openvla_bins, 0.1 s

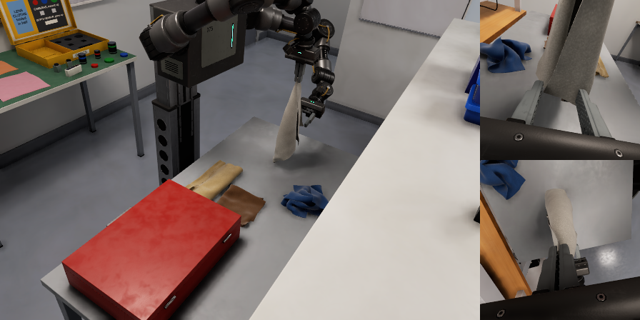R 214 -299 1347, -4 77 63, -83 -38 41, 2. L 256 -162 1557, -55 69 -47, -83 -38 41, 45. Base. Camera 941, 7 -80 -60

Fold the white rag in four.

128 128 128 128 128 128 6 128 128 128 128 128 128 105 128 128 128
